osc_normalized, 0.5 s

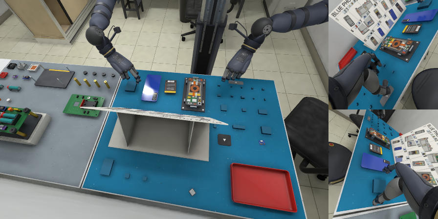R 353 -331 63, 0 1 -100, 29 96 1, 94, tips 15 -8 124, 24 101 126, 6 102 125, -10 40 66, -21 39 60. L 251 126 68, -3 -7 -100, -93 37 0, 29, tips 16 -17 107, 16 -78 108, 6 -44 74, -10 -40 66, -22 -39 60. Base. Camera 804 9 649, -46 -18 -87, -27 96 -5

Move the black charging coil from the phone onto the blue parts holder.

[0.000, 0.000, 0.000, 0.000, 0.000, 0.000, -0.97, 0.000, 0.000, 0.000, 0.000, 0.000, 0.000, 0.000, 0.000, 0.000, 0.000, 0.000, 0.000, 0.000, 0.000, 0.000, 0.157, -0.275, 0.002, -0.006, 0.019, -0.551, 0.39, 0.000, 0.000, 0.000, 0.000, 0.000, 0.000, 0.000, 0.000, 0.000, 0.000, 0.000, 0.000, 0.000, 0.000, 0.000, 0.000, 0.000, 0.000]
